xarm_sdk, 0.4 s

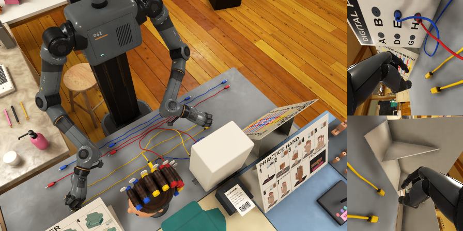R 556 -500 86, -2 -76 -65, 96 -20 20, 12, tips 16 26 124, 25 66 125, 6 44 75, -13 40 66. L 552 235 86, -3 76 -65, -96 -21 -20, 12, tips 16 -27 123, 25 -66 125, 6 -44 75, -13 -40 67. Camera 1031 -274 1196, -45 29 -84, 56 83 -1
right.set_servo_cartesian([555.7, -500.1, 85.6, 162.7, 46.9, 65.6])
right.set_gripper_position(104)
right.move_thumb(16.3, 26.5, 123.7)
right.move_index(25.2, 65.8, 125.3)
right.move_middle(5.6, 43.6, 74.9)
right.move_ring(-13.1, 40.5, 66.4)
left.set_servo_cartesian([552.1, 235.2, 86.3, -162.6, 46.7, -64.6])
left.set_gripper_position(103)
left.move_thumb(16.4, -26.5, 123.2)
left.move_index(25.2, -65.8, 124.7)
left.move_middle(5.6, -43.5, 74.9)
left.move_ring(-13.1, -40.4, 66.7)

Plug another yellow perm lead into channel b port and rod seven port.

right.set_servo_cartesian([555.6, -502.5, 25.5, 162.2, 47.1, 64.6])
right.set_gripper_position(106)
right.move_thumb(15.5, 26.4, 123.7)
right.move_index(25.1, 65.8, 125.3)
right.move_middle(5.6, 43.6, 75.0)
right.move_ring(-13.3, 40.5, 65.9)
left.set_servo_cartesian([554.9, 234.9, 25.6, -162.0, 47.0, -64.6])
left.set_gripper_position(107)
left.move_thumb(17.2, -26.5, 123.1)
left.move_index(24.9, -65.9, 124.6)
left.move_middle(5.6, -43.5, 75.0)
left.move_ring(-13.2, -40.4, 66.8)
